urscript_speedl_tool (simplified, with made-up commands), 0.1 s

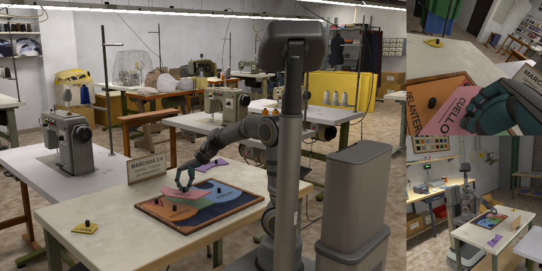R -75 520 1265, -11 94 -31, -95 0 32, 7, tips 13 28 105, 18 49 103, 3 48 102. Base. Camera 1428, 0 25 97, 100 1 0

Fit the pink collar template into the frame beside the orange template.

speedl(in_tool([0.087, -0.063, 0.031, 0.33, 0.00, -0.91]), a=5)
rq_move(255)
set_thumb([0.000, 0.000, 0.000])
set_index([0.000, 0.000, 0.000])
set_middle([0.000, 0.000, 0.000])
set_base([0.000, 0.000, 0.00])
